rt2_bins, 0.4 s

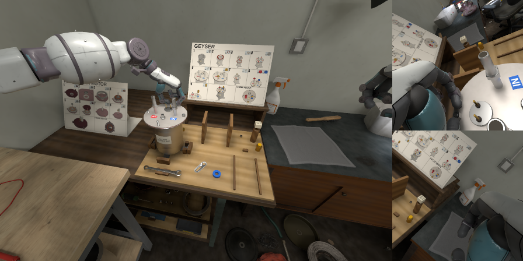R 637 -386 371, 0 1 -100, 98 19 0, 11, tips 24 36 133, 26 80 136, 9 54 93. L 819 246 226, 0 1 -100, -36 93 1, 4, tips 18 -40 133, 33 -74 135, 9 -56 87. Base. Head 11 40. Camera 226 16 581, 76 14 -64, 19 -98 0

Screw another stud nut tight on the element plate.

0 128 128 128 128 128 128 231 128 128 128 128 128 128 128 128 128 128 128 128 128 128 128 255 132 121 127 127 135 127 128 128 128 128 128 128 128 128
